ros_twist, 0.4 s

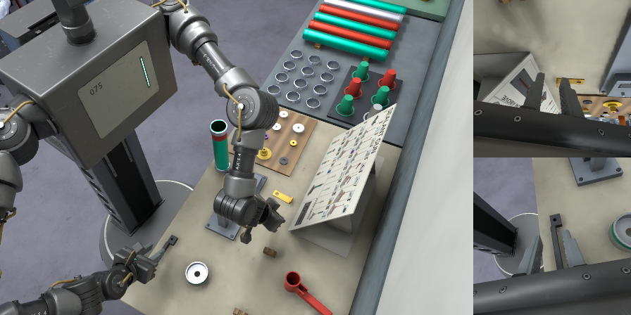R 302 -186 54, -12 76 -64, 99 15 0, 31. L 532 113 61, 13 51 -85, -97 25 0, 25. Base. Camera 763 -368 1109, -36 46 -82, 81 59 -2

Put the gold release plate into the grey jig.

right_twist: {linear: {x: 0.000, y: 0.000, z: 0.000}, angular: {x: 0.00, y: 0.00, z: 0.00}}
right_gripper: {position: 0.031}
left_twist: {linear: {x: 0.000, y: 0.109, z: 0.000}, angular: {x: 0.00, y: 0.00, z: 0.42}}
left_gripper: {position: 0.025}
cmd_vel: {linear: {x: 0.000, y: 0.000}, angular: {z: 0.000}}
